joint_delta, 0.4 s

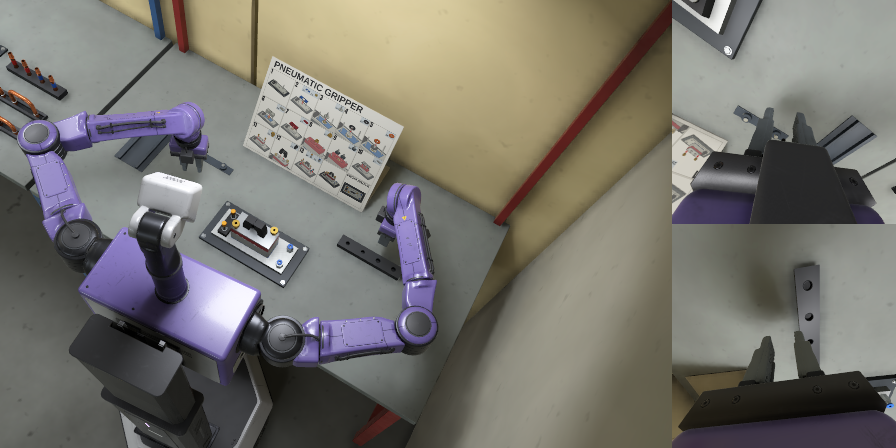R joints 97 66 82 95 59 107 89, 522 -358 84, 0 0 -100, -100 6 0, 30. L joints 91 58 92 113 -51 -112 -67, 464 216 97, 0 -1 -100, -35 94 -1, 30. Torso joints 692. Base. Camera -275 -341 1547, 46 8 -88, 40 -91 13

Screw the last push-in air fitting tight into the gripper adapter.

L485526494480476514465500 B500500500
